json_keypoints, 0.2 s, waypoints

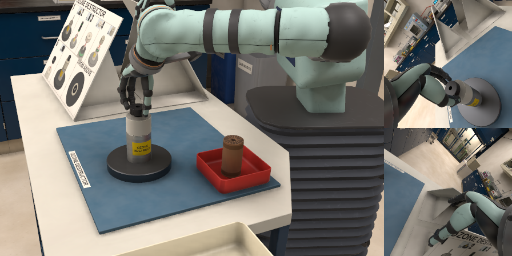R 469 31 1113, 0 0 -100, 100 0 0, 81, tips 13 -10 103, 18 89 104, 3 90 105. L 508 360 1006, 0 0 -100, -61 80 0, 39, tips 13 -14 104, 18 -65 106, 3 -64 106. Base. Camera 456 1151 1341, -7 -90 -43, -100 6 3
{"right": {"points": [469.2, 31.4, 1233.3, 418.5, 31.2, 1113.4, 519.1, 31.2, 1113.1], "thumb": [12.6, -10.3, 103.3], "index": [17.8, 89.0, 104.3], "middle": [3.4, 89.6, 105.3]}, "left": {"points": [507.3, 360.5, 1126.2, 489.8, 383.3, 1006.1, 525.3, 336.7, 1006.3], "thumb": [12.6, -13.6, 104.5], "index": [18.0, -65.3, 105.6], "middle": [3.5, -64.4, 105.7]}, "base": [0.0, 0.0, 0.000]}

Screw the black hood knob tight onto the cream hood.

{"right": {"points": [468.5, 31.2, 1233.5, 418.1, 31.0, 1113.6, 518.7, 31.0, 1113.5]}, "left": {"points": [506.8, 360.0, 1126.4, 492.6, 378.9, 1006.3, 521.8, 340.4, 1006.5], "thumb": [12.6, -17.7, 104.4], "index": [18.0, -59.3, 105.6], "middle": [3.5, -58.4, 105.7]}, "base": [0.2, 0.0, 0.000]}
